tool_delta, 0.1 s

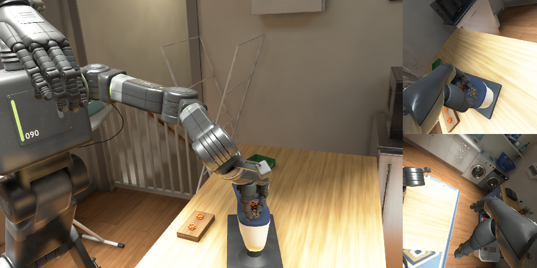R -231 121 524, 0 100 0, 78 0 -62, 96, tips 15 -12 123, 21 106 124, 4 106 125, -13 107 122, -28 104 102. L 95 462 693, 1 100 0, -69 0 -72, 11, tips 15 -28 124, 16 -65 125, 7 -45 63, -10 -42 56, -22 -42 51. Base. Camera 1480, -2 35 94, 100 6 0

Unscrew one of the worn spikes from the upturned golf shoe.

R501500500500500500500t500500500 L498499499499500548504t501503500i500498500m500500500r500500500l500500500 B500500500
